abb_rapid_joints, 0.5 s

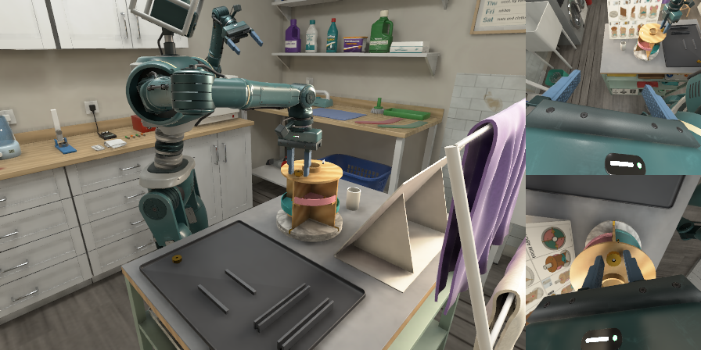R joints 104 60 -108 104 -84 83 158, 452 -297 208, 1 1 -100, -91 42 0, 35. L joints 50 88 20 126 -54 93 -3, 276 283 538, 61 -48 -63, -75 -61 -26, 110. Torso joints 498. Base. Camera 382 -1131 532, -4 93 -37, 100 3 -1
T_ROB_R: MoveAbsJ [104.4,59.6,-107.9,104.2,-84.3,82.6,158.0], vmax, fine, tool0;
T_ROB_R: g_MoveTo 34.9;
T_ROB_L: MoveAbsJ [49.8,88.4,19.9,125.7,-53.7,92.5,-2.6], vmax, fine, tool0;
T_ROB_L: g_MoveTo 110.0;
Set_torso [498.4];
Set_base [0.0,0.0,0.0];

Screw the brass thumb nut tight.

T_ROB_R: MoveAbsJ [104.8,59.5,-108.0,103.8,-83.7,82.8,114.1], vmax, fine, tool0;
T_ROB_L: MoveAbsJ [49.6,89.6,19.6,125.3,-53.1,91.7,-3.3], vmax, fine, tool0;
Set_torso [496.1];
Set_base [-0.2,-0.2,0.0];
